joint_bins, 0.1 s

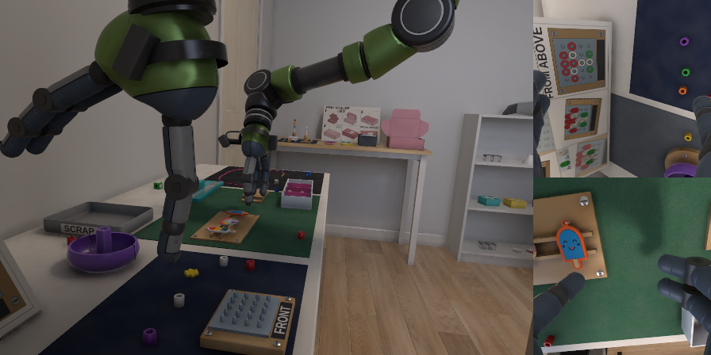R joints 14 4 70 38 -86 68, 449 -245 43, 0 -1 -100, 1 -100 1, 63, tips 0 -42 142, 12 38 141, -12 38 140. L joints 8 -9 105 -2 -105 -8, 451 265 162, 50 0 -87, -87 0 -50, 126, tips 0 75 145, 12 -74 147, -12 -74 147. Torso joints 832. Base. Camera 257 520 233, 21 -96 -19, -97 -22 4

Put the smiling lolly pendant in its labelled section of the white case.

123 129 126 129 131 130 85 128 131 126 128 126 128 128 126 128 128 128 128 128 128 128 255 128 128 128 128 128 128 128 128 128 128 128 128 128
